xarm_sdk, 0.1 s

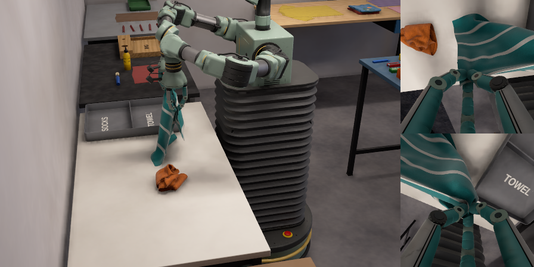R 445 101 225, 0 0 -100, -3 -100 0, 2, tips 0 -6 148, 9 5 148, -8 7 148. L 450 281 230, 0 -1 -100, 35 -94 1, 2, tips 0 8 148, 7 -4 149, -9 -4 149. Base. Camera 652 1897 977, -16 -87 -47, -98 19 -2
right.set_servo_cartesian([444.8, 100.6, 225.1, 179.7, -0.1, -1.4])
right.set_gripper_position(12)
right.move_thumb(0.0, -6.2, 148.2)
right.move_index(8.6, 5.4, 148.0)
right.move_middle(-8.1, 6.8, 148.0)
left.set_servo_cartesian([449.5, 280.8, 229.9, 179.7, 0.1, 20.7])
left.set_gripper_position(10)
left.move_thumb(0.0, 8.1, 148.0)
left.move_index(7.3, -4.1, 148.6)
left.move_middle(-9.1, -3.9, 148.6)
base.move(0.0, 0.0, 0.0)

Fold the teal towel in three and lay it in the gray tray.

right.set_servo_cartesian([444.9, 97.8, 287.0, 179.9, 0.3, -1.5])
right.set_gripper_position(188)
right.move_thumb(0.0, 20.9, 130.5)
right.move_index(-21.5, -12.7, 122.5)
right.move_middle(22.0, -12.7, 122.4)
left.set_servo_cartesian([450.1, 278.1, 291.9, 179.9, 0.1, 20.6])
left.set_gripper_position(199)
left.move_thumb(0.0, -17.7, 131.1)
left.move_index(-24.5, 14.4, 121.9)
left.move_middle(24.5, 14.6, 121.8)
